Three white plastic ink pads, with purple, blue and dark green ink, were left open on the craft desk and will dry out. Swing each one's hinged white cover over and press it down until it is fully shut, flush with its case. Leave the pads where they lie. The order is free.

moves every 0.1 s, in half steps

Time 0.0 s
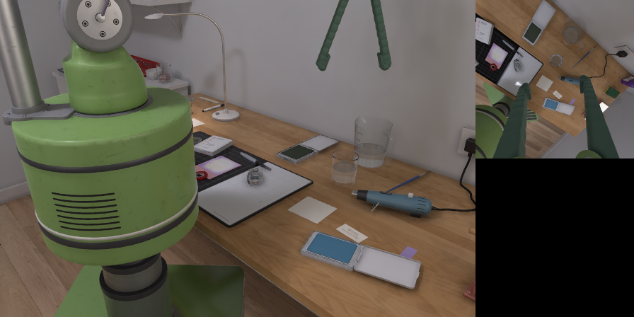C526 R575565518500600500600500494140e496441481

hold
R500504500
R500516500e500516500
R500532500e498532499
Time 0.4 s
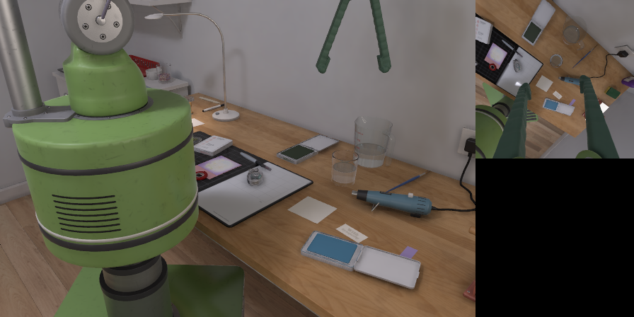C526 R575566518500600500600500494140e496442481

R500544500e500542500
R500550500e504544502
R500546500e502542501
R502542501e500540500
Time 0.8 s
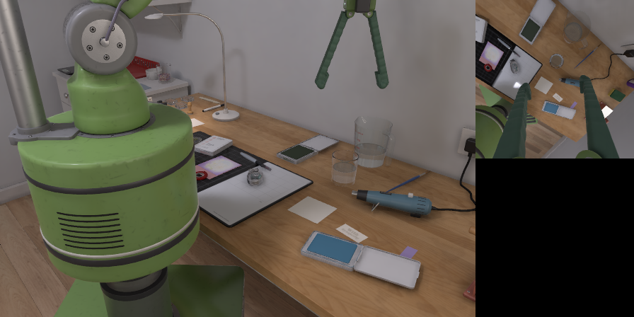C526 R575577518500600500600500494140e496452481

R500538500e500540500
R500538500e500540500
R500538500e498540499
R500540500e500542500
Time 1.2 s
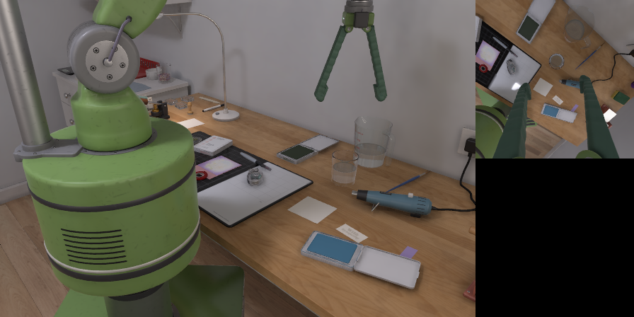C526 R575587518500600500600500494140e496461481

R500538500e498540499
R500526500e496534498
R500510500
hold
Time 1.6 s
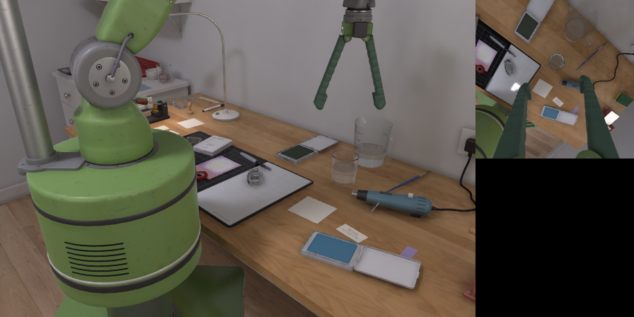C526 R575591518500600500600500494140e496468481

hold
hold
hold
R504506476500508500468
